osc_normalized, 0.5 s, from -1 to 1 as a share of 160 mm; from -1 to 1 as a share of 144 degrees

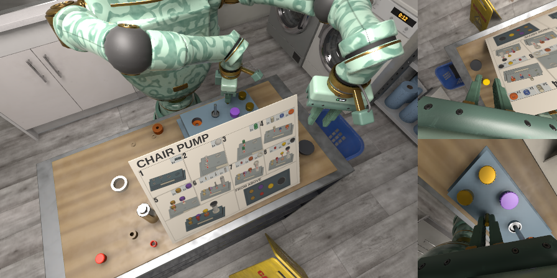R 297 130 89, 0 -1 -100, 87 -49 0, 8. L 571 233 255, 0 -1 -100, -55 -84 1, 24. Base. Camera 754 -124 729, -45 17 -87, 40 92 -3

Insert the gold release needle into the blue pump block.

[0.000, 0.000, -0.003, 0.001, 0.000, 0.000, 0.65, 0.000, 0.000, 0.000, 0.000, 0.000, 0.000, 0.57, 0.000, 0.000, 0.000]
